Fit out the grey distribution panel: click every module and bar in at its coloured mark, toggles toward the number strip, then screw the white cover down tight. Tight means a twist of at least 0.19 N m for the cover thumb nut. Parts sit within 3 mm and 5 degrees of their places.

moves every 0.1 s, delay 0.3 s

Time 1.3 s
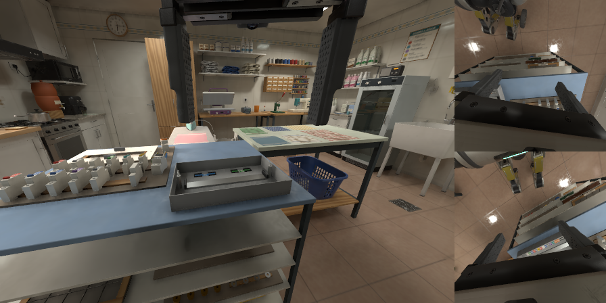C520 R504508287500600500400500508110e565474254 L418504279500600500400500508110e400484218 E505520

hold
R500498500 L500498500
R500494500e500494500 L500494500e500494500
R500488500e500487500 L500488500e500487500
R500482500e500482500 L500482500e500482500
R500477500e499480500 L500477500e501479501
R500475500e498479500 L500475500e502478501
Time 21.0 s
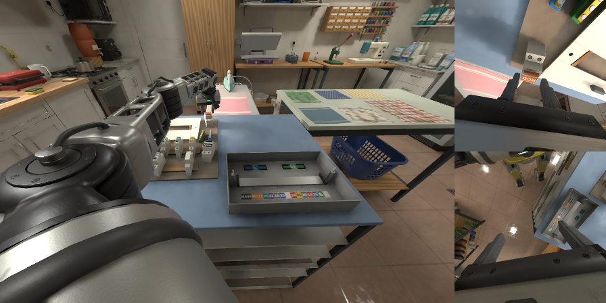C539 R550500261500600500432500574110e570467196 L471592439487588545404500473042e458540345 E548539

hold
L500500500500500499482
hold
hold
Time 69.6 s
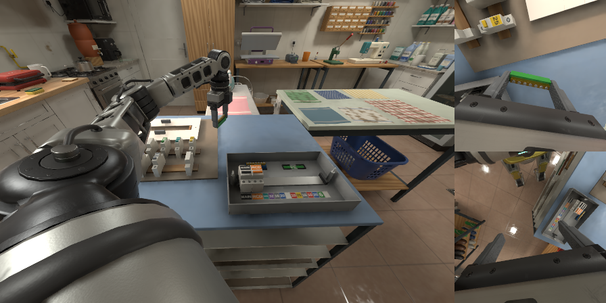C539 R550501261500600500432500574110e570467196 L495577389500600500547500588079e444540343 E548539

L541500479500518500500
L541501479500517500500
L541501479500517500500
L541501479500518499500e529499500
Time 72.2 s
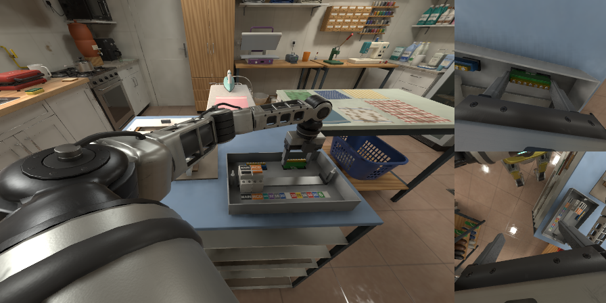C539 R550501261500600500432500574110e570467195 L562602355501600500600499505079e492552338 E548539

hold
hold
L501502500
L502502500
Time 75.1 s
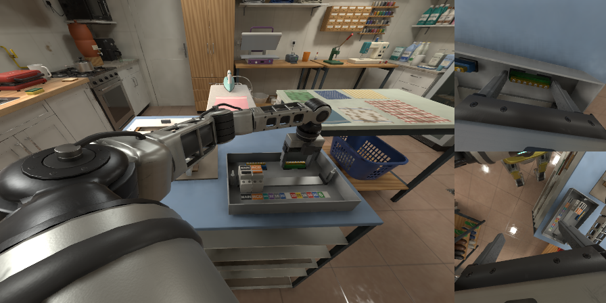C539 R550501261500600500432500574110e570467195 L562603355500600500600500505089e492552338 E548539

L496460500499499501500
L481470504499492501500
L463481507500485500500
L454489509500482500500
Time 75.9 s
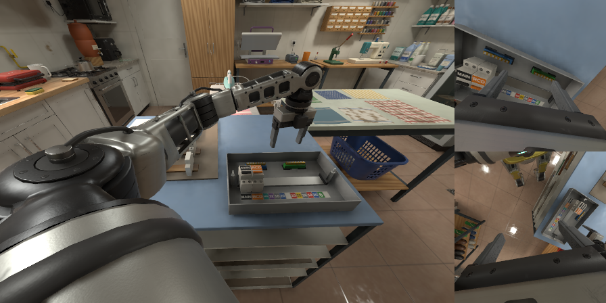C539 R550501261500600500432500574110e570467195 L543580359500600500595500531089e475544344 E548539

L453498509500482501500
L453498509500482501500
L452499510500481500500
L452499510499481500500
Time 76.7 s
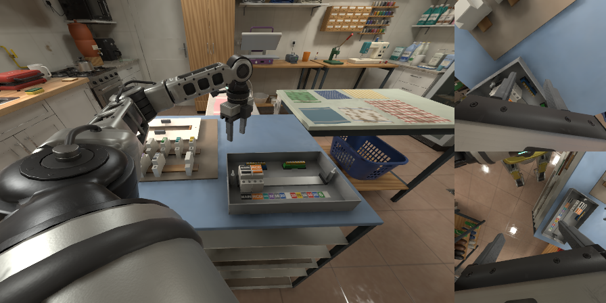C539 R550501261500600500432500574110e570467195 L501578367501600500563500578057e435539340 E548539

L453502509500481500500
L453502509500481500500
L452503509500482500500
L452505510500482500500
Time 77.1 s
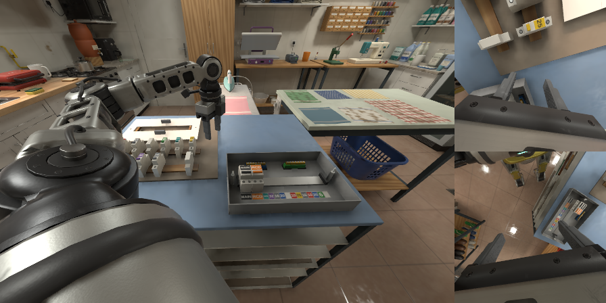C539 R550501261500600500432500574110e570467195 L479578371500600500538500593057e420535332 E548539

L454506509500482500500
L459507508500483501500e485494484
L466509507500486501500e489499488
L480509505500491500500e495498494
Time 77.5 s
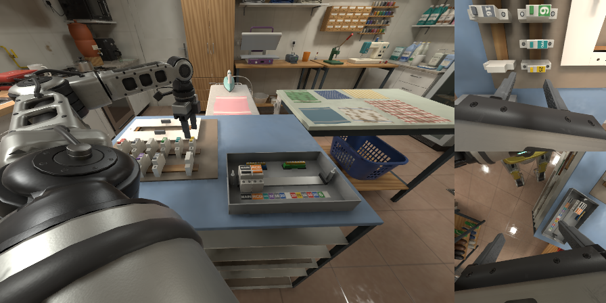C539 R550501261500600500432500574110e570467196 L456581375500600500507500600057e409529322 E548539

L491507502500495500500
L497504500
hold
hold
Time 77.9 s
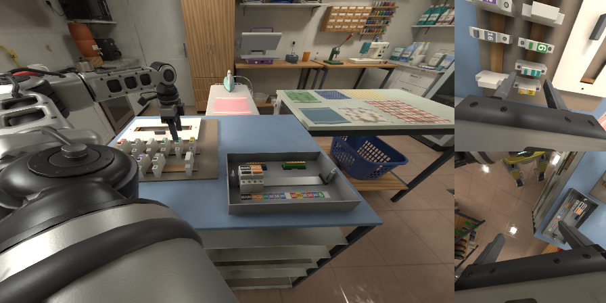C539 R550501261500600500432500574110e570467195 L448584377500600500495500600057e406529318 E548539

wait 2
L501516500500499500500
L501530501
L500525501
L500512500
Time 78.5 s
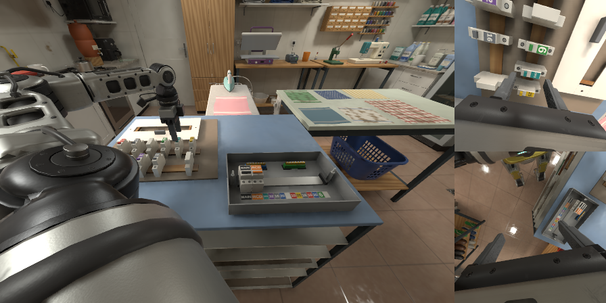C539 R550501261500600500432500574110e570467196 L448585377500600500494500600057e406529318 E548539

L500504499
hold
hold
L500500501500500500477
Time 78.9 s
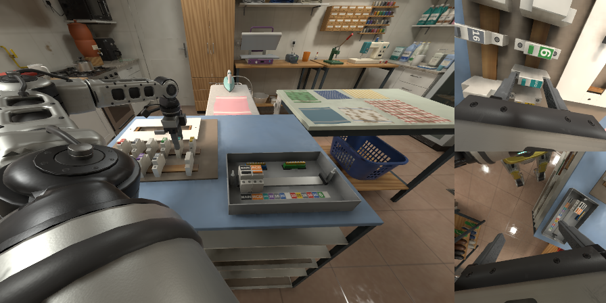C539 R550501261500600500432500574110e570467195 L448594377500600500494500600057e406529319 E548539

hold
hold
hold
hold
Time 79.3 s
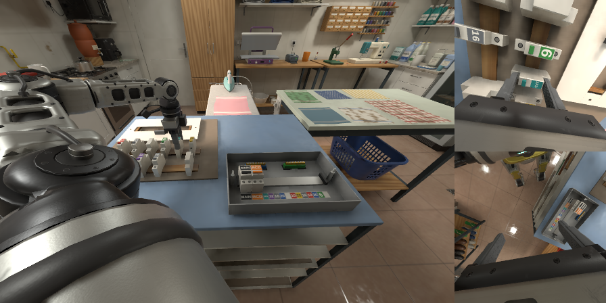C539 R550501261500600500432500574110e570467196 L448594377500600500493500600043e406529319 E548539

hold
L500480500
L501459500
L500451499
L503454498
L519466490
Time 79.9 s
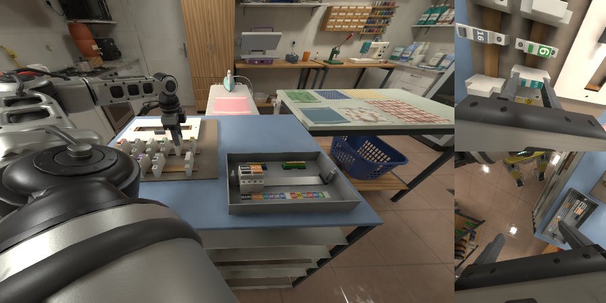C539 R550501261500600500432500574110e570467195 L448586377500600500494500600043e406528318 E548539

L537478482
L546487477
L548492476
L547495476
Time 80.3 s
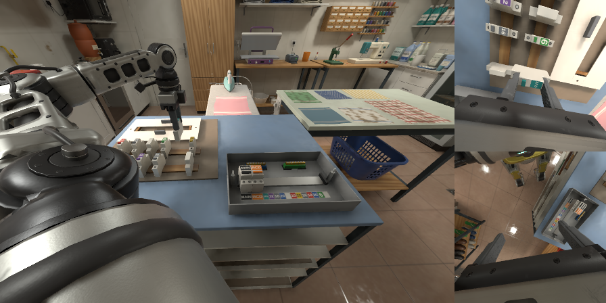C539 R550501261500600500432500574110e570467195 L457570372500600501494499600043e408529321 E548539

L547497476
L548498475
L549499475499501499500
L548500476
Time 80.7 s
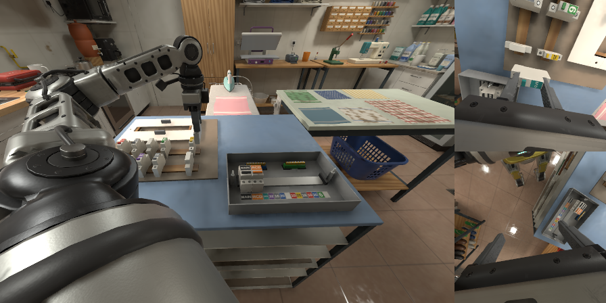C539 R550501261500600500432500574110e570467195 L478567362499600501494499600043e417533330 E548539

L548501476e538507520
L548503476500500500500
L548503475e543503515
L547506475e542495512
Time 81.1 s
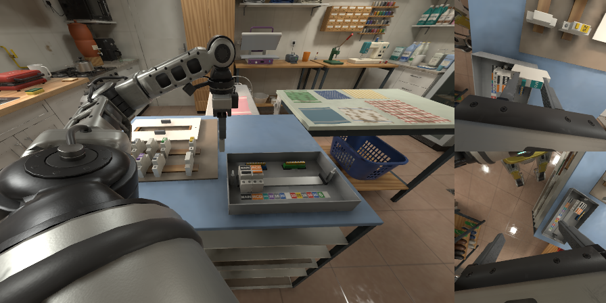C539 R550501261500600500432500574110e570467195 L502567350500600500494500600043e433538339 E548539

L546508477e540493509
L540511480
L532513483500501499500
L519512490
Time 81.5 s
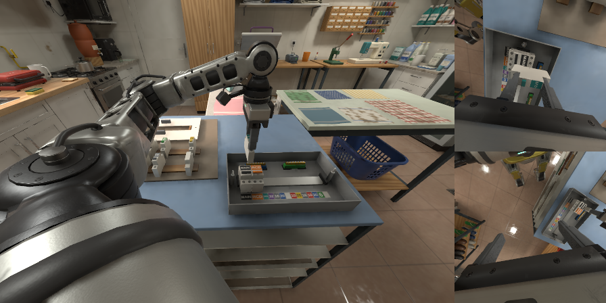C539 R550500261500600500432500574110e570467196 L521569341499600500494500600043e452536345 E548539

L508509496
L501505499
hold
hold
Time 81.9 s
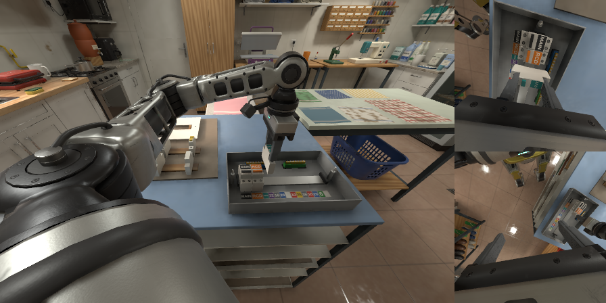C539 R550500261500600500432500574110e570467196 L530574336500600500495500600043e461538346 E548539

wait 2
L499519501
L498537501
L497537500
L498528500
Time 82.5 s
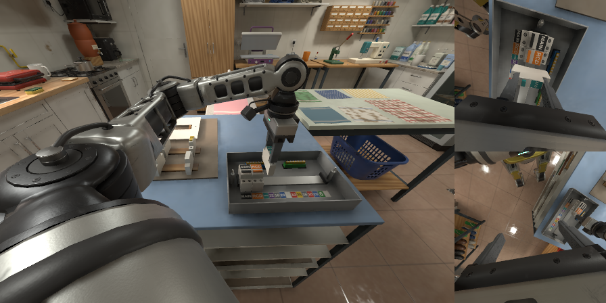C539 R550500261500600500432500574110e570467196 L530578336500600500495500600043e460539346 E548539

L500519499
L500513499
L500511500
L500510500
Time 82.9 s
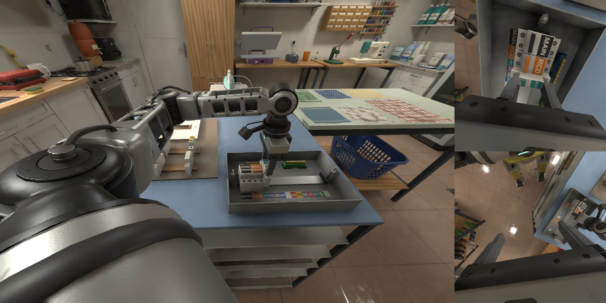C539 R550500261500600500432500574110e570467196 L529591336500600500495500600043e458545345 E548539

L500513500
L500517500
L500517500
L500515500
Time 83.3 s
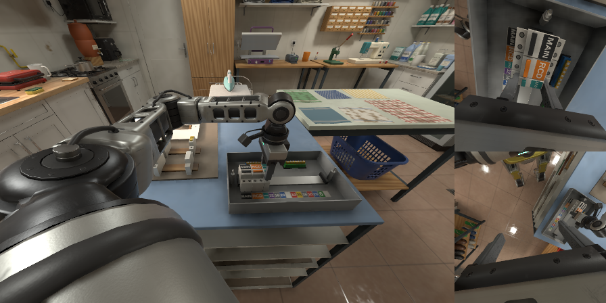C539 R550500261500600500432500574110e570467196 L530593336500600501495499600043e458546345 E548539

L500507500
L500499500
L500497500
hold
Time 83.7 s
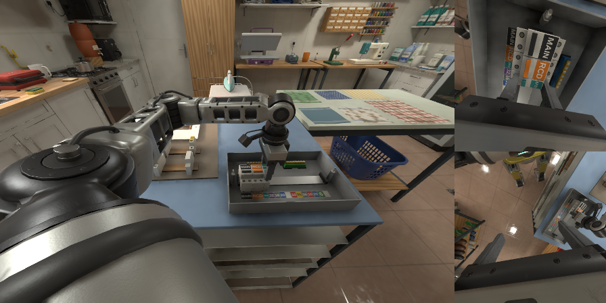C539 R550500261500600500432500574110e570467196 L530593336500600500495500600043e458546345 E548539

hold
hold
L500497500500500500511
hold
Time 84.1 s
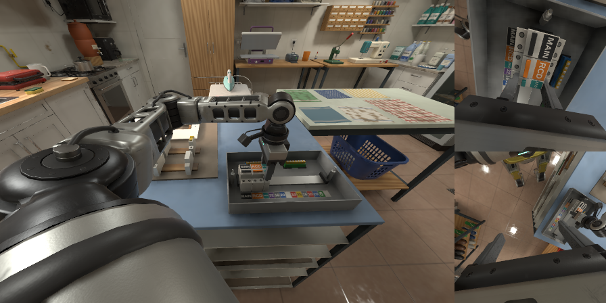C539 R550500261500600500432500574110e570467196 L529593336500600500495500600043e458546345 E548539

hold
hold
L500498500
L500484500
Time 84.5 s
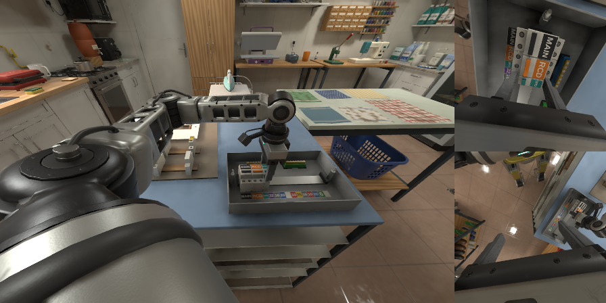C539 R550500261500600500432500574110e570467196 L529592336500600500495500600054e458545345 E548539

L497470500e500487501
L478471503e480486499
L457480506e458488495
Re499503501 L446489507e446489490
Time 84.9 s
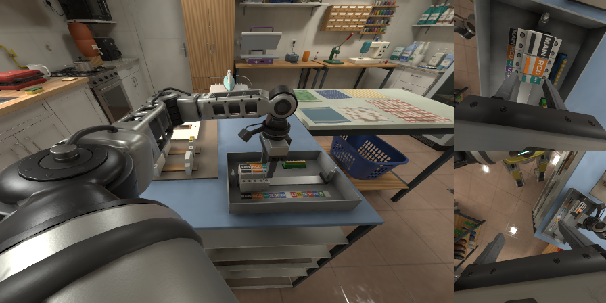C539 R550500261500600500432500574110e570467196 L529586336500600500495500600054e458543345 E548539

L445492508499500500503
L446494508
L446496508
L445498507
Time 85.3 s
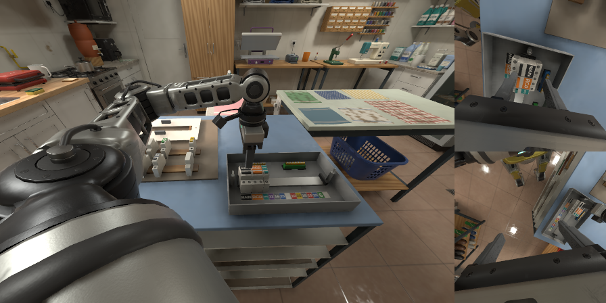C539 R550501261500600500432500574110e570467195 L507580339501600500495500600058e436538341 E548539

L445498507500499501500
L445498508
L445499508
L445500508e466491455
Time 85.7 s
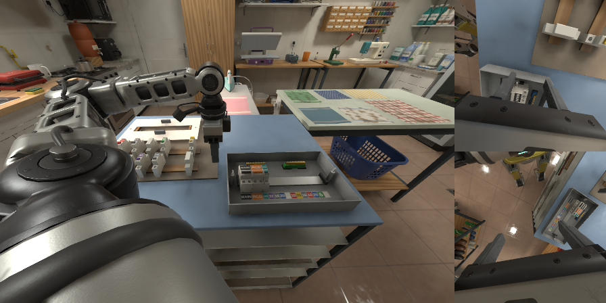C539 R550500261500600500432500574110e570467196 L483578342500600500495500600057e413532326 E548539

L445501508
L445502508
L445502508
L446504508
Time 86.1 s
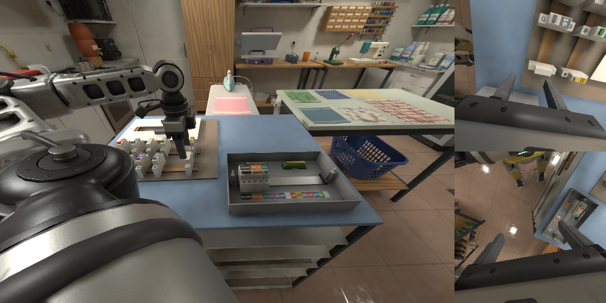C539 R550501261500600500432500574110e570467196 L458578345500600500494500600057e398528306 E548539

L447506507500499501500e490499469
L452508507e493502476
L460509506
L475509503
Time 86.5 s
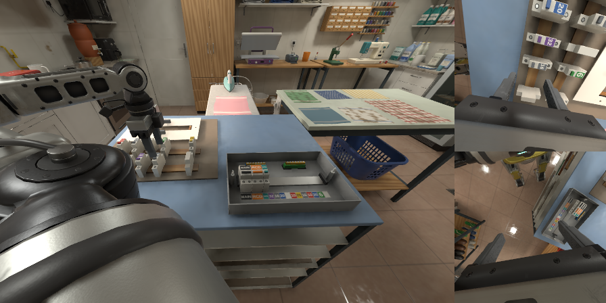C539 R550500261500600500432500574110e570467196 L431580348500600500493500600057e392525290 E548539

L488508502
hold
hold
hold
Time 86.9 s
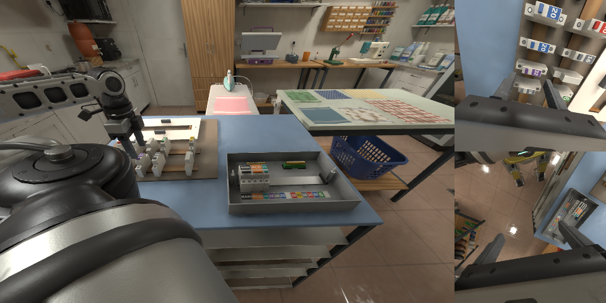C539 R550500261500600500432500574110e570467196 L422584350500600500493500600057e391526285 E548539

hold
hold
L500516500
L501531500
L501525501
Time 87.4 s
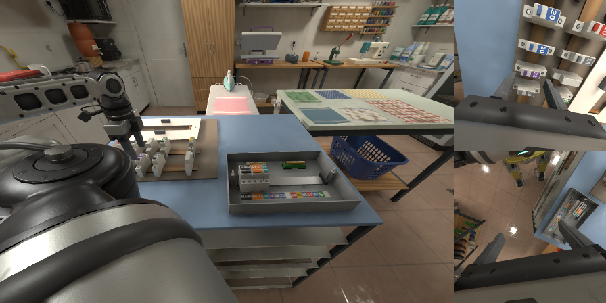C539 R550500261500600500432500574110e570467196 L422584350500600500493500600057e391526285 E548539

L500512500
L500505500
hold
L500500500
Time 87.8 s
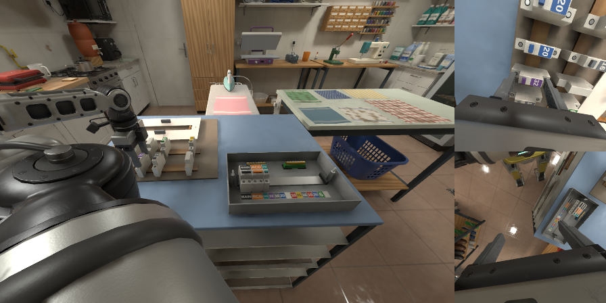C539 R550500261500600500432500574110e570467195 L422594350500600500493500600057e391526286 E548539

L500499500501500500477
hold
L500500500
hold
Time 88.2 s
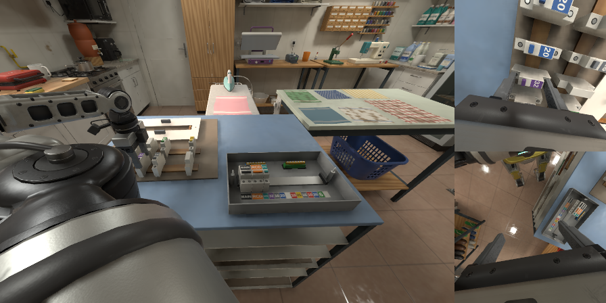C539 R550500261500600500432500574110e570467196 L422594350500600500493500600043e391526286 E548539

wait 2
L500480500e499500496
L500459500e499498495
L500451500e500496498
L504455499
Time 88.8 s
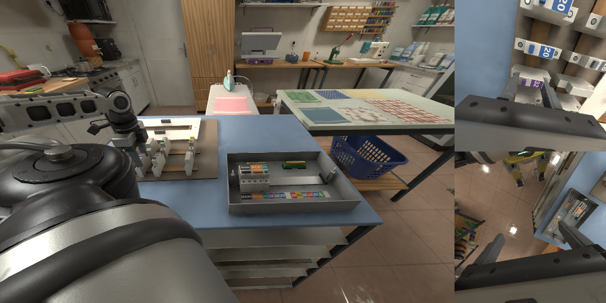C539 R550500261500600500432500574110e570467195 L422591350500600501493499600043e391526285 E548539

L522467497499500500500
L541480495
L550488494
L552493493
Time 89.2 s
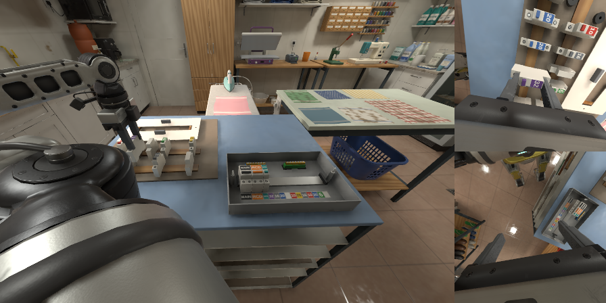C539 R550501261500600500432500574110e570467196 L426572349500600500493500600043e391525287 E548539

L552495493
L552496493500501499500
L552497493e519510540
L552498493
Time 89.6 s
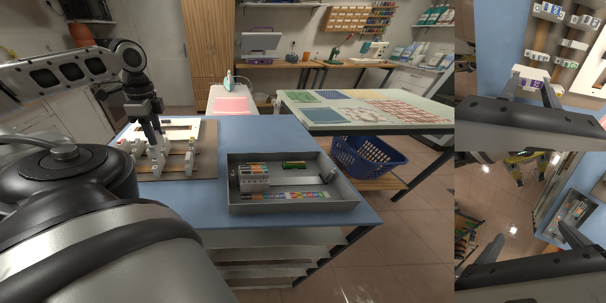C539 R550501261500600500432500574110e570467196 L449568347499600500493500600043e395524300 E548539

L552499493
L552500493
L553500493
L553500494
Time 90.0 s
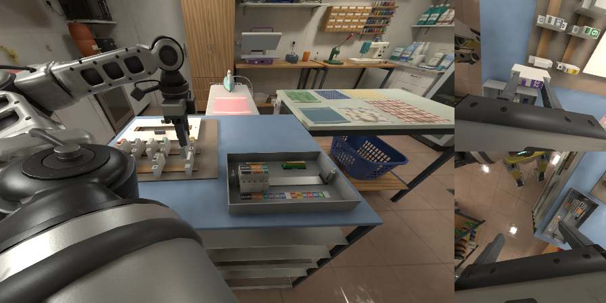C539 R550501261500600500432500574110e570467195 L472567344499600500494500600043e406529319 E548539

L552502493
L552502493
L552503493500501500500e553507522
L552504492e549496516
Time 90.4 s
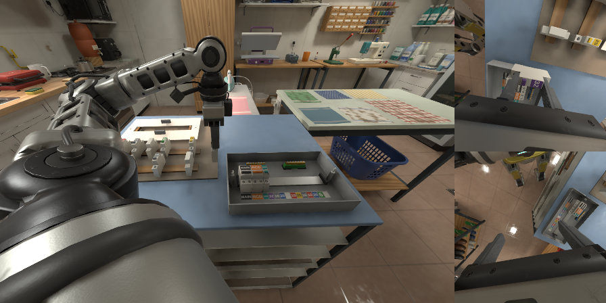C539 R550501261500600500432500574110e570467195 L495568341500600500494500600043e428537337 E548539

L552506492e546489512
L551508493e543491508
L544510495e539498504
L535512496
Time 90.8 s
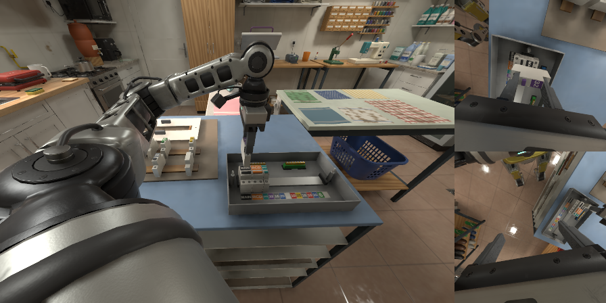C539 R550501261500600500432500574110e570467195 L519570338499600500495500600043e451537345 E548539

L520512497
L508509499500501499500
L503504500
hold
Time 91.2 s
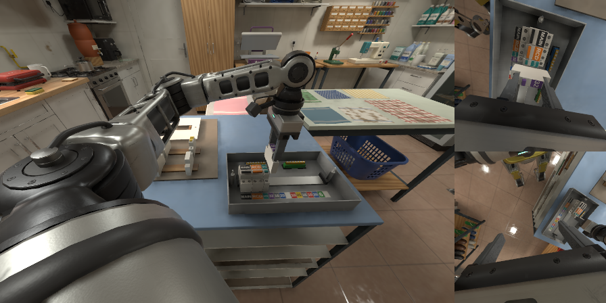C539 R550500261500600500432500574110e570467196 L534574336499600500495500600043e465537346 E548539

hold
L499500500
hold
hold
hold
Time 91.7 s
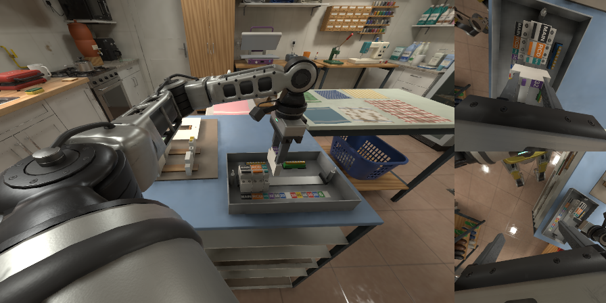C539 R550500261500600500432500574110e570467196 L535575336500600500496500600043e465537346 E548539

L499519500
L498537500
L498537500
L499527500
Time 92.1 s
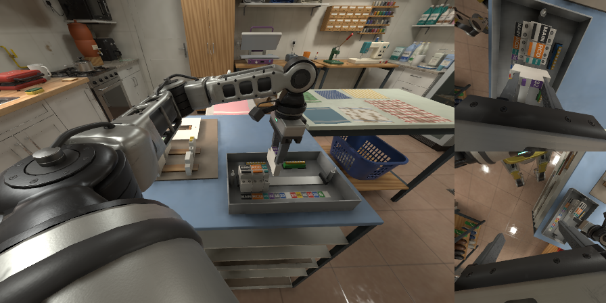C539 R550500261500600500432500574110e570467196 L534579336500600500496500600043e465539346 E548539

L499518499
L500513500
L500511500
L500511500
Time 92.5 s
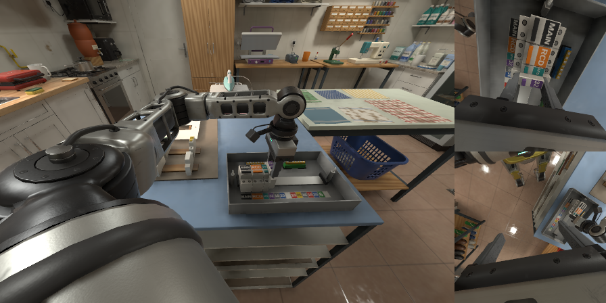C539 R550500261500600500432500574110e570467196 L534592336500600500496500600043e463544345 E548539

L500513500
L500517500
L499518500
L499516500
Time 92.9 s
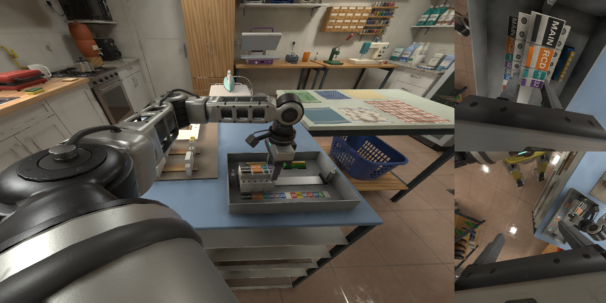C539 R550500261500600500432500574110e571467196 L534594337500600501496499600043e463545346 E548539

L499507500
L499499500
L499497500
hold
hold
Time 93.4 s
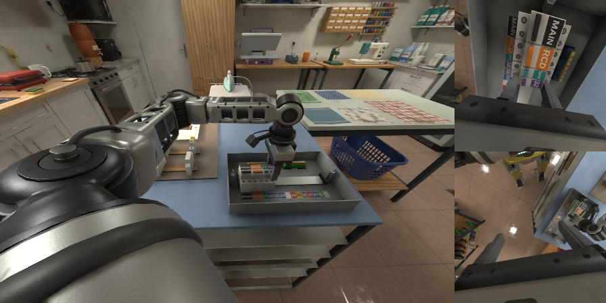C539 R550500261500600500432500574110e570467196 L534594336500600500496500600043e463545345 E548539

hold
L499497500500500500511
hold
hold
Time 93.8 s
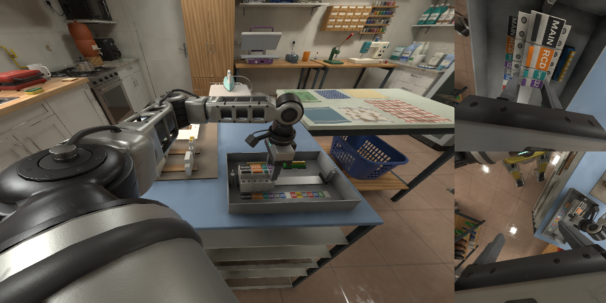C539 R550500261500600500432500574110e570467196 L534594336500600500496500600043e462545345 E548539

hold
L501497500
L501483500
L497470500e498484502
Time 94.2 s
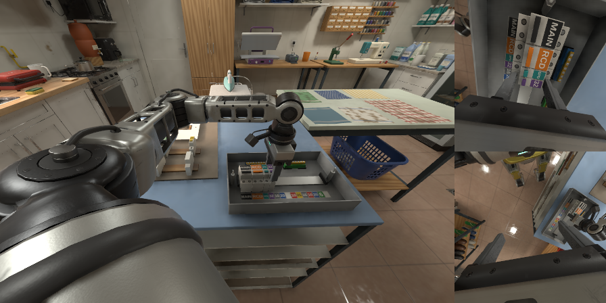C539 R550500261500600500432500574110e570467196 L534593336500600501496499600054e462545345 E548539

L479472503e480484501
L460480506
L451487508499499500500
L450492508499499500503
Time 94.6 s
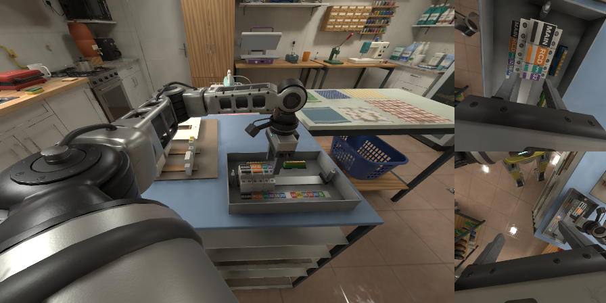C539 R550500261500600500432500574110e570467196 L530583337500600501496499600054e459540346 E548539

L450495507
L450496508
L449497508
L449498508
